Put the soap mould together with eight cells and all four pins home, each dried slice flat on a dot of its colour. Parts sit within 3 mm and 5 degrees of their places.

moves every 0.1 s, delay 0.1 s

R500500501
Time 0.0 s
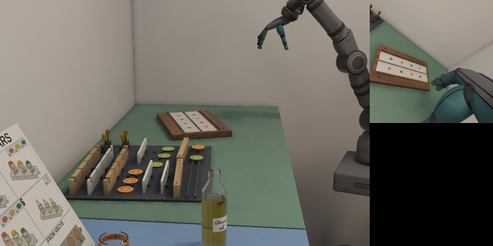C514 R581546724500600500410500544081t513490603i518589604m503590605e653560726

Rm500499500
Ri498500500m500484499
Ri496500500m500463488
Ri496500500m501453468
Ri497500500m502464463
Rm501484473
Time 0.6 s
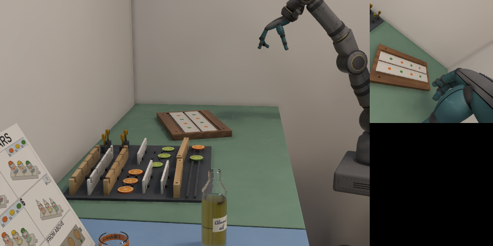C514 R581546724500600500410500544065t513490603i514589604m504545585e654560726

hold
Rm500498494
Rm500499496
hold
Re507494502
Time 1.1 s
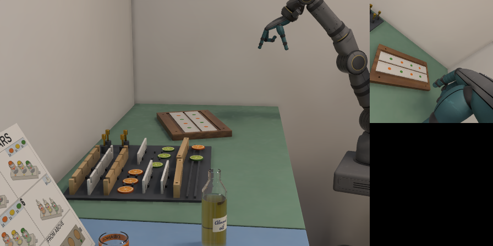C514 R581546724500600500410500544061t513489603i513589604m505536564e654560726

Re513489503
Re519483505
Re522480505
R500500501e523477505
Re524475504
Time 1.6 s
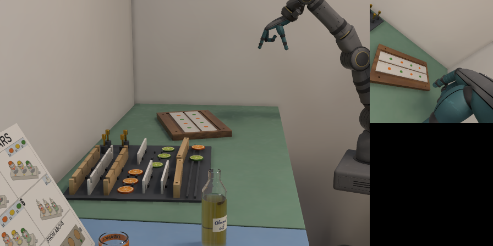C514 R581546724500600500410500544061t513489603i513589604m505536563e660554727

Re525473504
Re524472504
Re524470504
Re522469503
Re521468502
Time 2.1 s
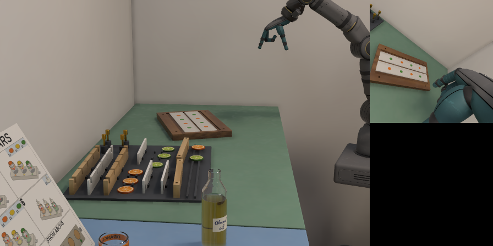C514 R581546724500600500410500544061t513489603i513589604m505536563e669544729

Re520468502
Re518468502
Re517468502
R500500501e515468502
Re514469501
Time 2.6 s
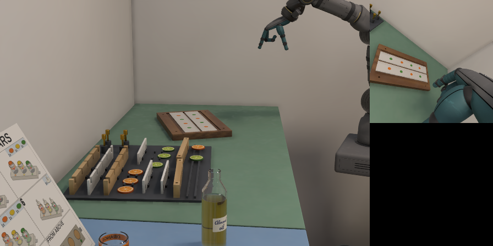C514 R581546724500600500410500544061t513489603i513589604m505536563e676531729

Re512470501
Re511471501
Re509471501
Re508471501
Re508471501
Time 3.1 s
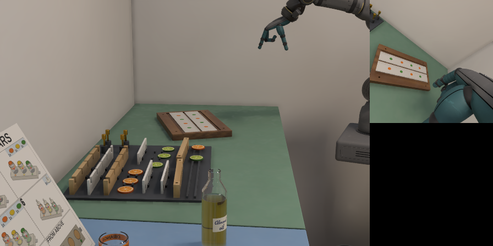C514 R581546724500600500410500544061t513489603i513589604m505536563e680520730

Re507471500
Re506471500
Re505471500
R500499501e504471500
Re503475500
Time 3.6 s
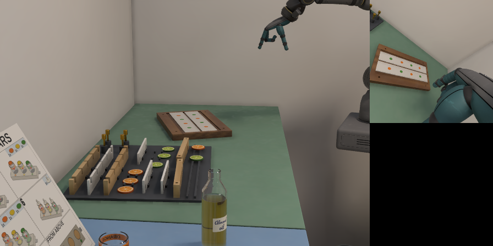C514 R581546724500600500410500544061t513489603i513589604m505536563e682508730

Re502479500
Re501484500
Re501487500
R500499501
hold
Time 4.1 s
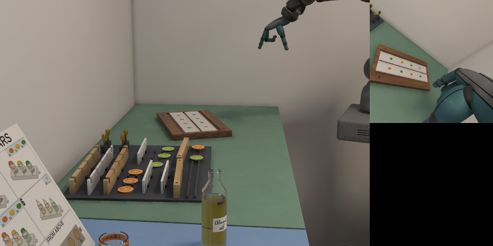C514 R581546724500600500410500544061t513489603i513589604m505536563e683502730

hold
hold
hold
B501504501
B502511504
B504520507
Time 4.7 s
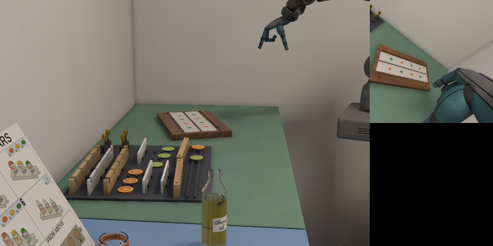C514 R580546723500600500410500544061t513489603i513589604m505536563e682502728

B506528511
B508537514
B509545517
B510552519
B511558522
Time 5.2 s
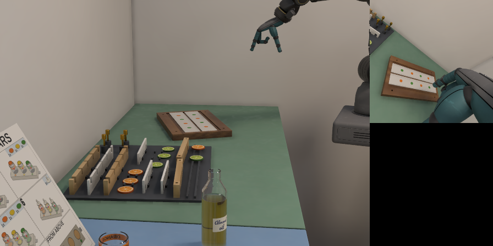C514 R568546702500600500408500540061t513489603i513589604m505536563e670502712

B512564524
B513569525
B514572526
B514574527
B514575528
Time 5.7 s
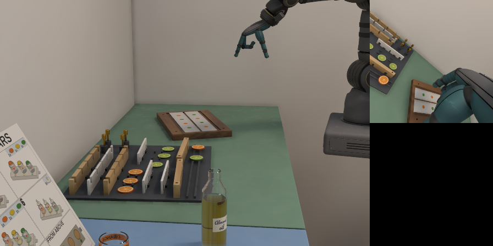C514 R550546662500600500405500531061t513489603i513589604m505536563e650502682

B514576528
B514575528
B514573527
B513570526
R500499502 B513566525
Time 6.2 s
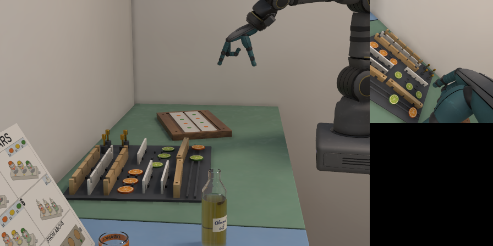C514 R535546618500600500402500522061t513489603i513589604m505536563e633502647

B512560523
B511554520
B509547517
B508540515
B506531512
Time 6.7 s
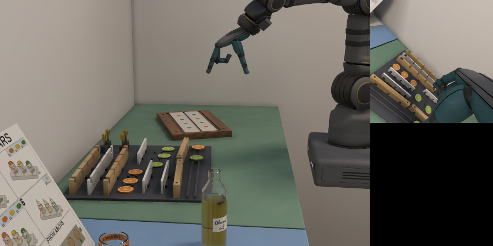C514 R527546586500600500401500515061t513489603i513589604m505536563e622502622

B504523509
B503514505
hold
hold
hold
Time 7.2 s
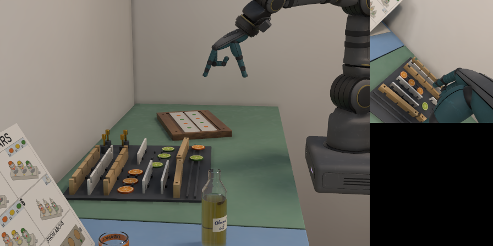C514 R525546578500600500401500514061t513489603i513589604m505536563e620502615

hold
hold
hold
hold
R492500510498503501500t500504501i500497501
R484500520496507501500t500508501i500492500
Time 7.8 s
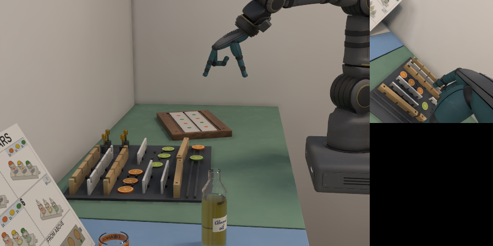C514 R525546578500600500401500514060t513490603i513588604m505536563e620502615

R473500535493512502500t500511497i500489497
R465500546491516503500t500512491i500487490
R460500555489519504500t500512493i499492497m500500499
R459500560488521504500t501515500i501486498m501500498
R460500562488522505500t500499499i500499495m501500500
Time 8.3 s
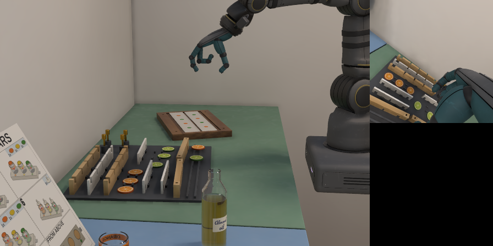C514 R512546594495599489406499534032t513509598i513570600m505536562e615502615

R462500564489522506500t500500497i500500497
R466500564489522507500t500509495i500494500m500500499
R470500565490522508500t499497497i499503498m499500500
R474500566490522508500t500500501i500498498
R477500566490522508500t501507500i502491496m500500498
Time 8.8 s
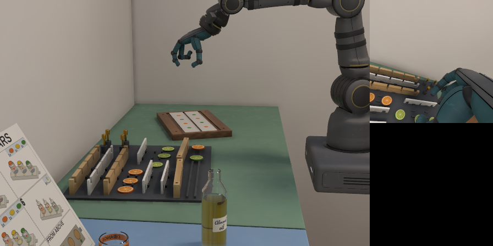C514 R498546618482596477420499560030t513510596i513568595m505536562e608503616

R479500565491522509500t500497497i500504498m500501500
R481501564491522510500t500500499i500501500
R482502562492522511500t500495496i499506497
R483506559493522511500t499496498i499504499m500500501
R485520553493522511500i499504500
